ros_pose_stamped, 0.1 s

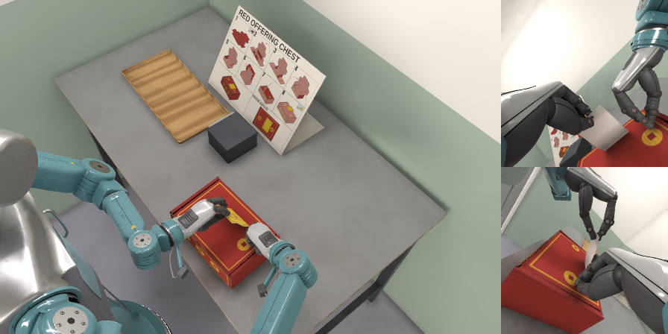R 515 -197 97, 5 34 -94, 13 93 34, 0, tips 14 46 122, 22 50 125, 4 49 124. L 484 -115 180, 70 3 -71, -71 -2 -70, 0, tips 15 -40 124, 22 -51 125, 4 -51 125. Base. Camera 199 -578 1173, 36 44 -83, 77 -64 -1
right_pose: {position: {x: 0.5151, y: -0.1969, z: 0.0973}, orientation: {x: 0.068, y: 0.983, z: 0.173, w: 0.014}}
right_gripper: {position: 0.0000}
right_thumb: {thumb_x: 0.0139, thumb_y: 0.0460, thumb_z: 0.1217}
right_index: {index_x: 0.0221, index_y: 0.0495, index_z: 0.1251}
right_middle: {middle_x: 0.0045, middle_y: 0.0487, middle_z: 0.1242}
left_pose: {position: {x: 0.4842, y: -0.1150, z: 0.1804}, orientation: {x: -0.665, y: 0.642, z: -0.264, w: 0.275}}
left_gripper: {position: 0.0000}
left_thumb: {thumb_x: 0.0147, thumb_y: -0.0397, thumb_z: 0.1238}
left_index: {index_x: 0.0219, index_y: -0.0508, index_z: 0.1252}
left_middle: {middle_x: 0.0044, middle_y: -0.0505, middle_z: 0.1246}
base: {forward: 0.0000, left: 0.0000, turn_left: 0.000}

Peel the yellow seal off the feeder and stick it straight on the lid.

right_pose: {position: {x: 0.5150, y: -0.1969, z: 0.0956}, orientation: {x: 0.068, y: 0.983, z: 0.171, w: 0.014}}
right_gripper: {position: 0.0005}
right_thumb: {thumb_x: 0.0170, thumb_y: 0.0602, thumb_z: 0.1157}
right_index: {index_x: 0.0200, index_y: 0.0380, index_z: 0.1199}
right_middle: {middle_x: 0.0048, middle_y: 0.0432, middle_z: 0.1213}
left_pose: {position: {x: 0.4965, y: -0.1176, z: 0.2024}, orientation: {x: -0.660, y: 0.648, z: -0.266, w: 0.273}}
left_thumb: {thumb_x: 0.0150, thumb_y: -0.0485, thumb_z: 0.1208}
left_index: {index_x: 0.0210, index_y: -0.0449, index_z: 0.1228}
left_middle: {middle_x: 0.0047, middle_y: -0.0461, middle_z: 0.1221}
